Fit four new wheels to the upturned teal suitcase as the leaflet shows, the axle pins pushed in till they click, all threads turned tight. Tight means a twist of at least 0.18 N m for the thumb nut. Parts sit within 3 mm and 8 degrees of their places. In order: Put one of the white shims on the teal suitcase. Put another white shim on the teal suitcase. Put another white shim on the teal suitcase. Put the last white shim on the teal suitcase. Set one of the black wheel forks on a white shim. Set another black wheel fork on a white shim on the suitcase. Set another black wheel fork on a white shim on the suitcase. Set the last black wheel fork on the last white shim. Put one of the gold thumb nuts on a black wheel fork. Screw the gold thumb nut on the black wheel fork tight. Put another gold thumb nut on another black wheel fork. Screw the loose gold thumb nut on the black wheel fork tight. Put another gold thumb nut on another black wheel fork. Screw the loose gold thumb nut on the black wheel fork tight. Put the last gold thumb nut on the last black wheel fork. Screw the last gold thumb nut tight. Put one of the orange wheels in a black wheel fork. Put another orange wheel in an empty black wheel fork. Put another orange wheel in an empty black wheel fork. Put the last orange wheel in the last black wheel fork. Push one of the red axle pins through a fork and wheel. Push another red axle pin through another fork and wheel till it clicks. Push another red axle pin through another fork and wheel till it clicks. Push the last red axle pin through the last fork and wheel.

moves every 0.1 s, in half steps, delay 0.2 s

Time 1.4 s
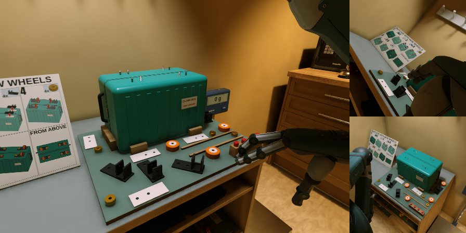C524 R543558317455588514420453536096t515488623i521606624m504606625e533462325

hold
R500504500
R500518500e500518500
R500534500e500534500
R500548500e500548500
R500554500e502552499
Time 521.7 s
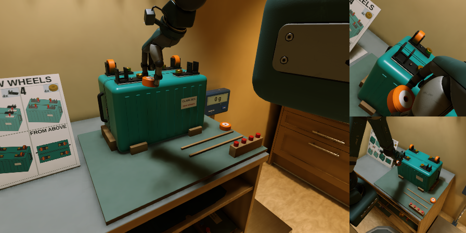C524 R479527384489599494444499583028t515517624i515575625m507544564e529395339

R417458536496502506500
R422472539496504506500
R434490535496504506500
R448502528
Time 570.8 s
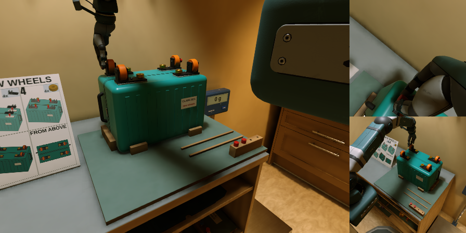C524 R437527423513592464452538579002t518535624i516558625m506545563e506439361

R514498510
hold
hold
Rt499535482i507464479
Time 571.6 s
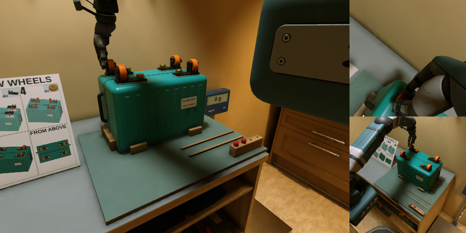C524 R437527424513592464452538579002t519535624i517558625m506545563e506439362

R506498504t498529488i505470485
R500498500t499512497i502488496
R500498500t501499500i500501500
R502492499t501497500i500503500
R500462487501502502500t500496499i499504499
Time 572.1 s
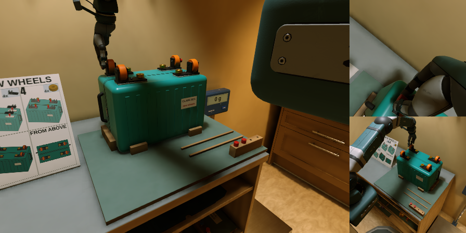C524 R437527424513592464452538579003t519534624i517559626m506545563e506440361

R502432470502506506500t498494499i499506499m500500502
R534434457506514511500t497496500i499505499m500499507
R573456452507520515500i499503500m500499505
R598482454507524515500t497500501m500498505
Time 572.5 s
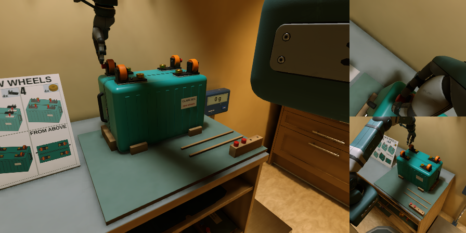C524 R437518420509593464454536581011t519529624i516564625m506545564e510425357

R610502457505528515500m500498504
R613520460506530517500
R612528462508530516500m500500502
R613534466508530516500m500501502
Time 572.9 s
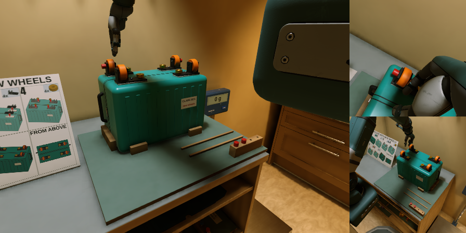C524 R457515411491595470466526591012t516528625i515567625m506542571e523404348

R612540469508532516500
R609544472508532518500
R607548472508534518500m500501501
R606552477509536520500m500501501
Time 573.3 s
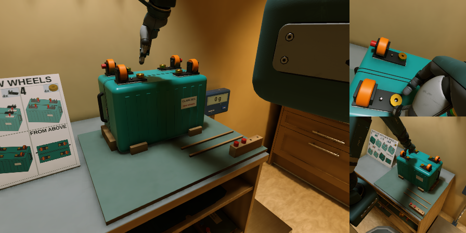C524 R479522404473594480485517597012t515528625i515566625m507542573e532397346

R606558481511536520500
R602562484511536521500
R599564488511538521500
R598566490514538523500
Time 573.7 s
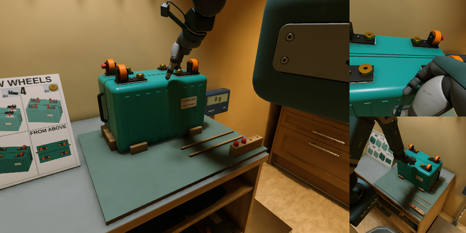C524 R500533400455589495508509599012t515528625i515566625m507543574e536402355

R598568490516538522500
R598570490517538524500
R597570488518540523500
R597568486520540523500
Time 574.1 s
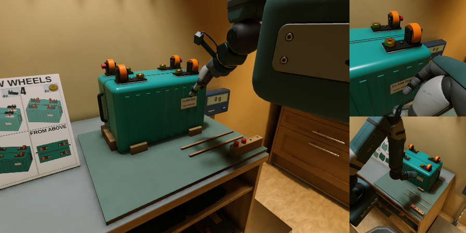C524 R520547398443580518534504594012t515528625i515566625m507543574e540422373

R597566482520540523500
R596566478522540522500
R595566474522540522500
R592562465521538518500
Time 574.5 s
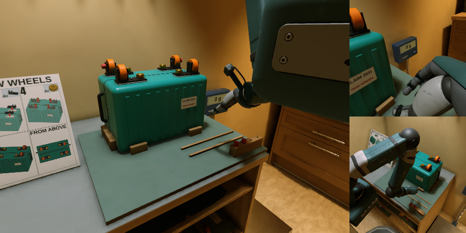C524 R539561396439566545559500580012t515528625i515566625m507543574e552453387

R587558458518536517500
R573552454513530513500
R555546456507524508500
R531528473503514503500
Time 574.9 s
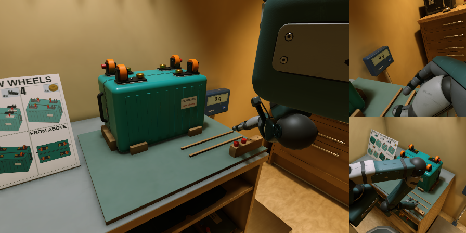C524 R558573390446549568579500562012t515528625i515566625m507543574e569481387

R511510490
R502502499
hold
hold
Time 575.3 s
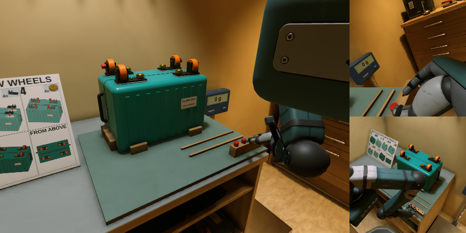C524 R564578385451547574583500555012t515528625i515566625m507543574e573487385

R496506508500498500500
R491512516500496500500
R486516520499494498500
R486516520499494498500
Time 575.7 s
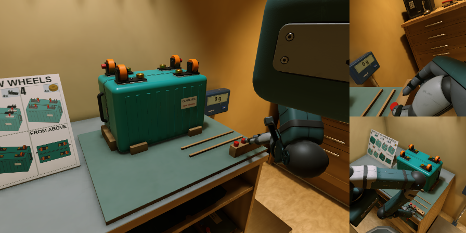C524 R563579387450547573583500556012t515528625i515566625m507543574e572487385

R488514515500496500500
R491510511500496500500
R494506506
hold
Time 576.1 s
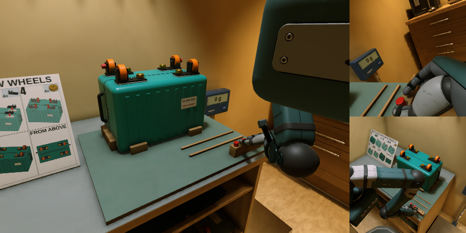C524 R560582390448547571581500559012t515528625i515566625m507543574e569488385

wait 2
Rt500506500i500496500
hold
Ri500496500
Rt500505500i500496500
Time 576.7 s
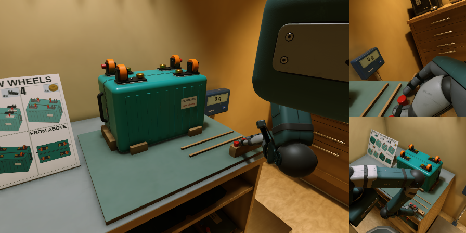C524 R560582390447547571580500560009t515530625i515565625m507543574e569488385

Rt500505500i501496500
Rt500501500i500499500
Rt500505498i501496499m500500499
Rt500509496i501492497m500500497
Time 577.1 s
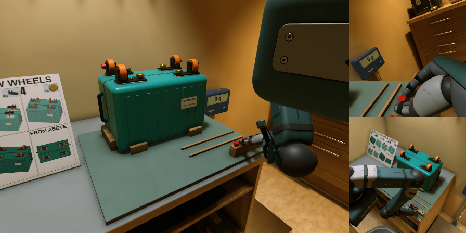C524 R560582390447547571580500560003t515534625i516562626m507543574e569488385

Ri501491497
Rt500510497i501491497m500500497
Rt501510498m500500497
Rm500500497
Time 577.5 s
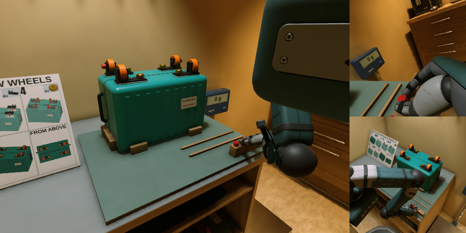C524 R560582390447547571580500560002t515535624i516561625m507543571e569488385

Rm500500497
hold
Rm500500497
hold
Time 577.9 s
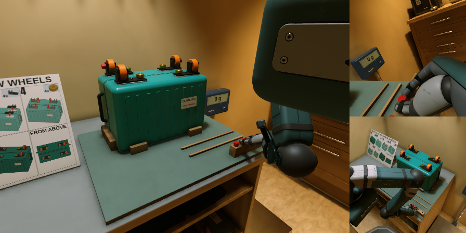C524 R560582390447547571580500560002t515535625i515561625m507544568e569488385

Rm500500497
hold
hold
Rm500501498
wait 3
R500486500
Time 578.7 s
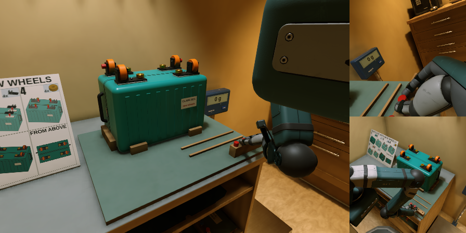C524 R560582390447547571580500560003t515535625i515561625m507545562e569488385

R500472500
R500466500
R500466500
R499462503
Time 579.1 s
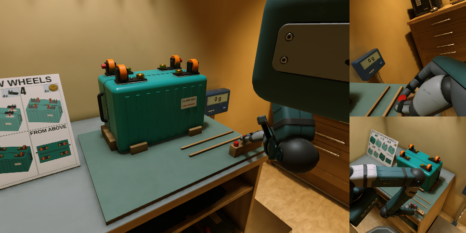C524 R560578390448547571580500560003t515535625i515561625m507545562e569484386

R491458503497496499500
R470454510492488494500
R445452519484478491500
R421450522478468486500
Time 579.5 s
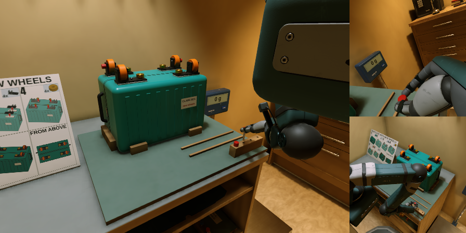C524 R557569391446550567578500563003t515535625i515561625m507545562e566474388

R406450523473462482500
R400448521472458480500
R395448521473458477500
R395446514473456477500
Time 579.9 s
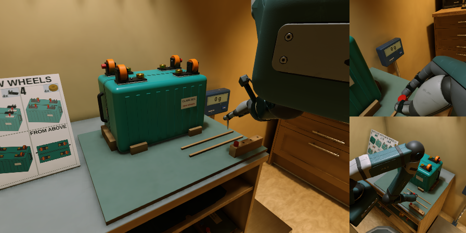C524 R539560395439567542560504580003t515535625i515561625m507545562e550446385

R396444510473456477500
R396440504475458477500
R398436499475458477500
R399436494476456474500
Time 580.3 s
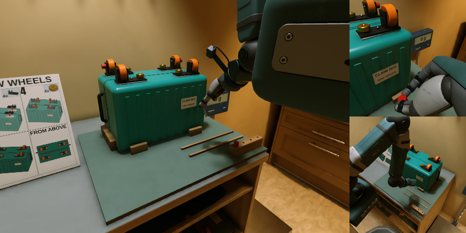C524 R518549396444582510534512593002t515535625i515561625m507545562e538416369

R400436492476456474500
R397436490479458475500
R397436488479458475500
R397438488478456474500
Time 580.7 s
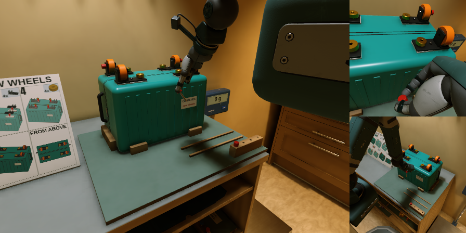C524 R498535393461590481508523597002t515535625i515561625m507545562e534399350

R394440487478456474500
R391446488478458474500
R387452492478458474500
R384464495478458474500
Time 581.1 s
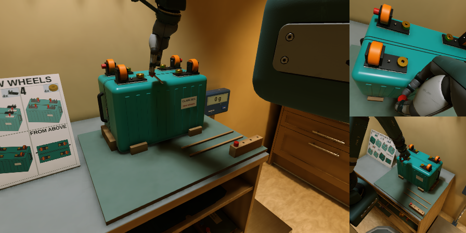C524 R478523389488591459483538591002t515535625i515561625m507545562e529397342

R382474500478458472500
R384490507478460472500
R389506516478462474500
R409520524480470479500
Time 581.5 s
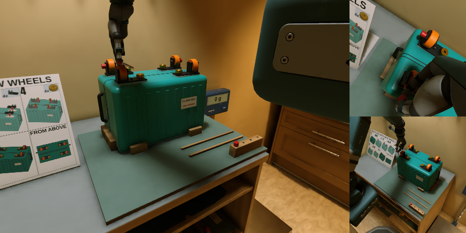C524 R455516389521582447467557575002t515535625i515561625m507545562e513410347

R430528530483478482500
R464530531488486489500
R496528527494492494500
R508516518497498499500
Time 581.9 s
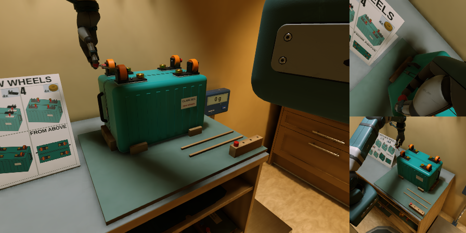C524 R441522394541571443464571561002t515535625i515561625m507545562e499440354

R507504508
hold
hold
hold
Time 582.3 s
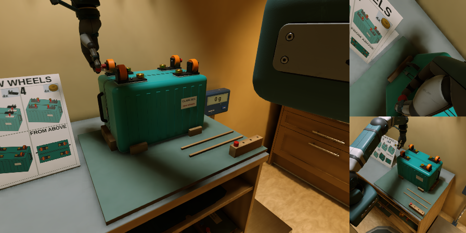C524 R442524396543570442464572560002t515535625i515561625m507545562e499444356

hold
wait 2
R506498498
R514496497
R514496497
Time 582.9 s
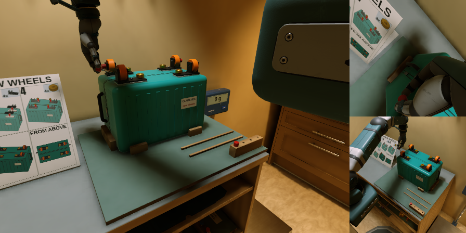C524 R442524396542570442464571560002t515535625i515561625m507545562e499443356

R511500501
R507504502
R507502502
R504500501
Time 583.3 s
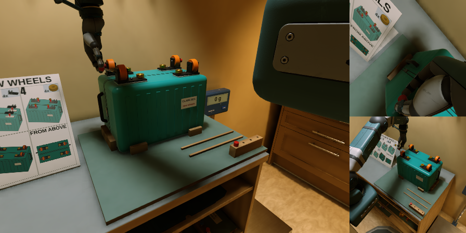C524 R445524396542570442464572560002t515535625i515561625m507545562e501440356

hold
R500500500
hold
hold
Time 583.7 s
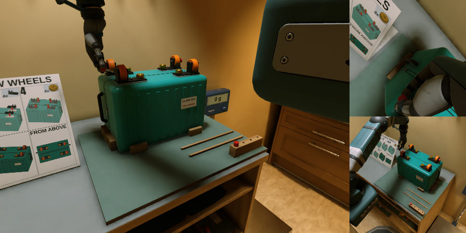C524 R445524396542570442464572560002t515535625i515561625m507545562e501439356

hold
hold
hold
hold
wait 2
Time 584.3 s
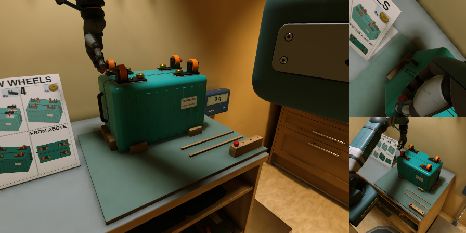C524 R445524396542570442464572560002t515535625i515561625m507545562e501439356

hold
Rt502510497
hold
hold
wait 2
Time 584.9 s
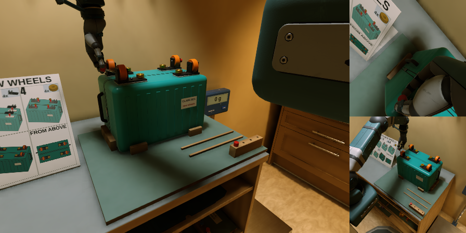C524 R445524396542570442464572560002t516536625i515561625m507545562e501439356

hold
hold
hold
hold
hold
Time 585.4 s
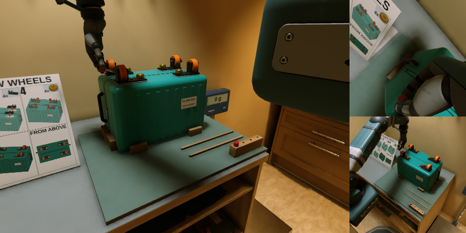C524 R445524396542570442464572560002t516536625i515561625m507545562e501439356

hold
hold
hold
hold
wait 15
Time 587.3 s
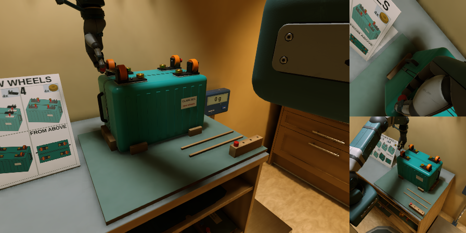C524 R445524396542570442464572560002t516536625i515561625m507545562e501439356

hold
hold
hold
hold
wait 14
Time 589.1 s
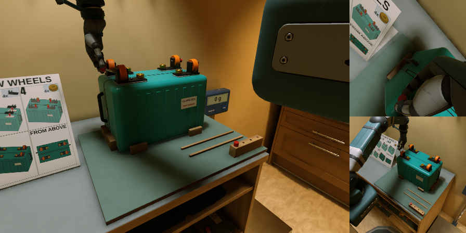C524 R445524396542570442464572560002t516536625i515561625m507545562e501439356

hold
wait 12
Rt500510497i501492498
hold
hold
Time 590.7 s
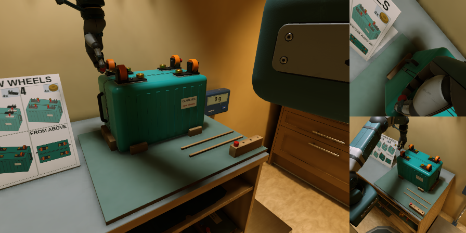C524 R445524396542570442464572560002t516536625i515561625m507545562e501439356

hold
hold
hold
hold
hold
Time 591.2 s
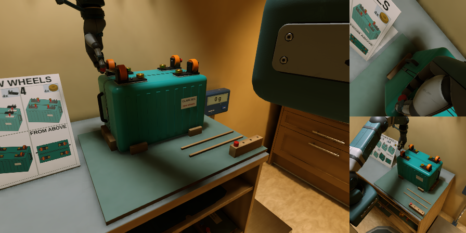C524 R445524396542570442464572560002t515536625i515562625m507545562e501439356

hold
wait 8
R501502497
R501506496
R502508493
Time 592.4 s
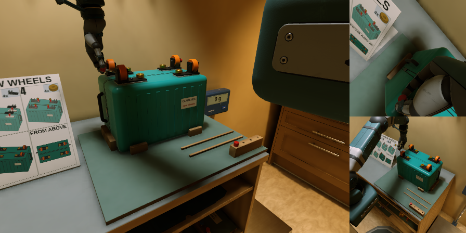C524 R445524396542570442464572560002t515536625i515562625m507545562e501439356

R504508492
R504506494
R505508496
R508508497
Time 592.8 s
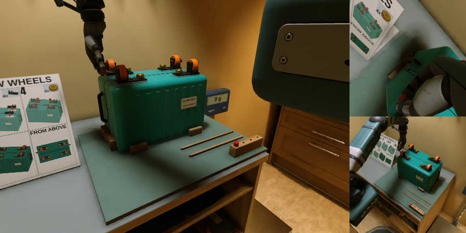C524 R446525394542570442464571560002t515536625i515562625m507545562e501438355

R510508499
R509504501
hold
hold
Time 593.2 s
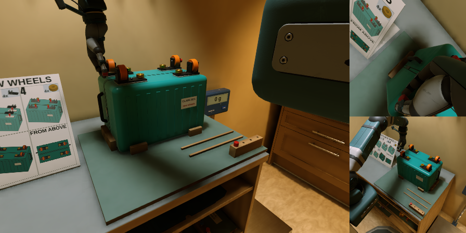C524 R447527394542570442464572560002t515536625i515562625m507545562e501437355

R500500500
hold
Rt502512496i502487496m500500501
R505500503t503524490i504476490m500500502
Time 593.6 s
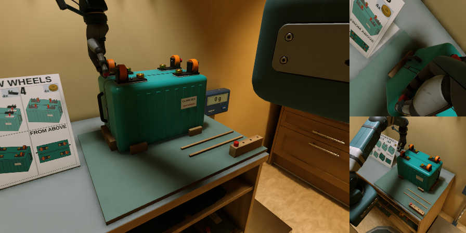C524 R447527394542570442464572560002t515536625i515562625m507545562e502437355

R512502504t505535481i507465482
R515500508t505536481i507465481
R516500509500502500500i508464481m500500499
R516500509
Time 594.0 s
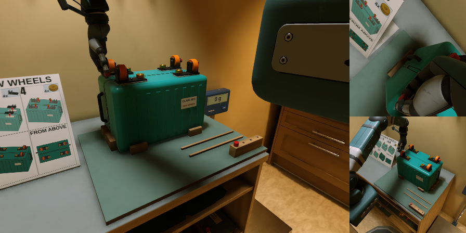C524 R449527395542570442464571560000t516538624i516561625m507545564e502436356

R516500509
R516500509
R513500508
R513500508500500500500
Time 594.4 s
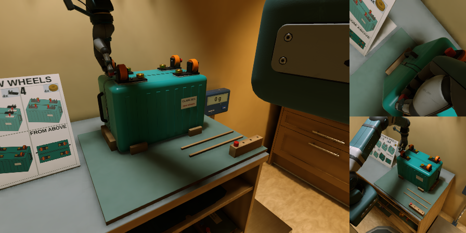C524 R452527396542570442464572560000t516537624i515561625m507545563e504434357

R513500508
R511500507
hold
hold
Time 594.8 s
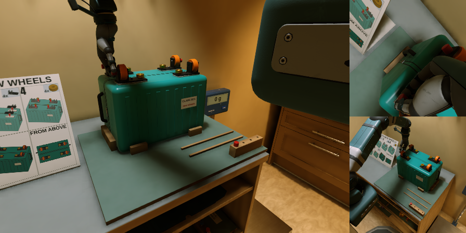C524 R453527397542570442464571560000t517537624i516560625m507545563e505434357

R510500505
R512500504
R513500506
hold
hold
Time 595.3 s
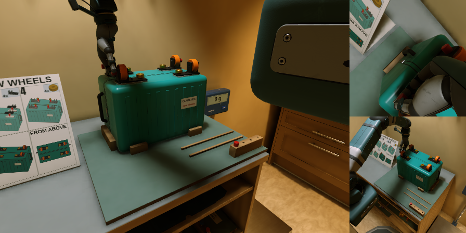C524 R453527398542570442464571560000t518537624i516560625m507545563e505433357

R508500504
Rt501536481
hold
R510500505
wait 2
R505500503t500528487i506472487
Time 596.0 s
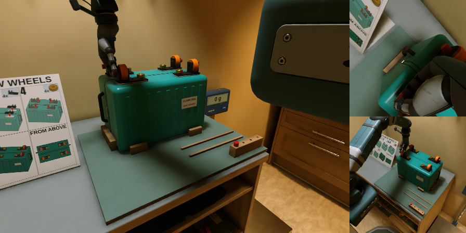C524 R454527398542570442464571560000t518537624i516560625m507545563e505433358

R499500498t500510497i502490497
R499500498t500499500i500501500
R499494498500502500500t501497500i500503500
R496462493503504501500t500495500i499505500
R495430485506508506500t499491500i500506500m500501503
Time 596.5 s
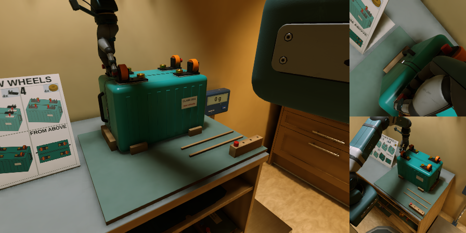C524 R454527398541570442464571560003t518535625i516562626m507545563e505433357

R520424485515516512500t498493500i500503499m499499506
R555440488519528519500t498496500i500500499m499500506
R584472493523536524500i500498500m499500506
R597502495526542527500t499500500m500500502
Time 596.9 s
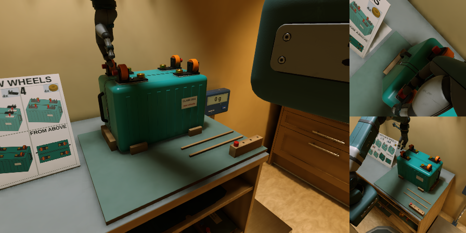C524 R455515395532576444465565568014t517528625i515569625m506544567e513415351

R604530494526544527500m500500502
R604548494524544528500m500500502
R600560496524544526500i500499500
R597566495522542526500m500500502
